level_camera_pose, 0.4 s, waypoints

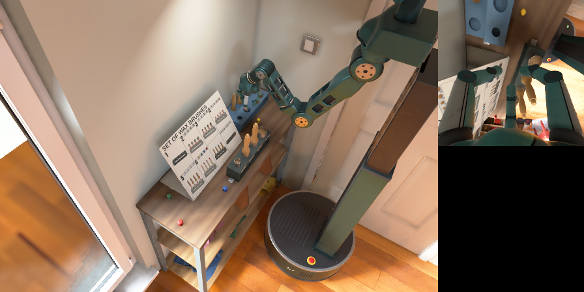R 141 1008 1092, 1 100 -1, 67 -1 -74, 37, tips 0 -27 152, 23 13 152, -23 14 152. Base. Camera 1233, 1 77 64, 100 -1 0
R535752523501600499567499426037t500500500i500500500m500500500 B500500500

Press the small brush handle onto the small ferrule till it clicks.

R524763562500600501524501403037t500500499
